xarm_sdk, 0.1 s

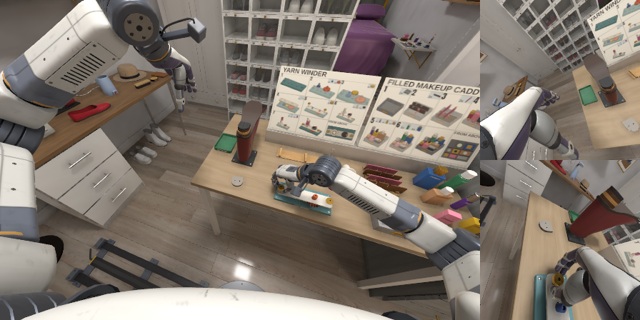R 495 -138 47, 0 -1 -100, 71 71 -1, 28, tips 16 25 124, 24 69 125, 7 69 125, -10 40 66, -22 40 59. L 564 191 385, 0 0 -100, -100 0 0, 96, tips 15 12 123, 21 -106 124, 4 -106 125, -13 -107 122, -28 -104 102. Base. Camera 128 6 611, 67 5 -74, 7 -100 0
right.set_servo_cartesian([495.3, -137.6, 47.3, -179.5, 0.6, 135.0])
right.set_gripper_position(251)
right.move_thumb(15.7, 25.4, 124.2)
right.move_index(23.6, 68.9, 124.9)
right.move_middle(6.7, 68.5, 124.9)
right.move_ring(-10.0, 39.8, 66.3)
right.move_little(-21.6, 39.5, 59.4)
left.set_servo_cartesian([564.4, 191.3, 385.4, -180.0, 0.0, -90.0])
left.set_gripper_position(850)
left.move_thumb(15.1, 12.0, 123.1)
left.move_index(21.1, -105.7, 124.2)
left.move_middle(4.0, -106.2, 125.3)
left.move_ring(-12.5, -106.9, 121.5)
left.move_little(-28.1, -104.4, 102.2)
base.move(0.0, 0.0, 0.0)

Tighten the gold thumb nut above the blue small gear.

right.set_servo_cartesian([496.5, -138.8, 47.4, -179.9, 0.3, 160.2])
right.set_gripper_position(259)
right.move_thumb(15.1, 25.2, 124.3)
right.move_index(23.9, 69.0, 125.0)
right.move_middle(6.7, 68.9, 125.8)
right.move_ring(-10.1, 39.8, 66.4)
right.move_little(-21.4, 39.5, 59.4)
left.set_servo_cartesian([565.0, 191.2, 385.4, -180.0, 0.0, -90.0])
base.move(0.0, 0.1, 0.0)
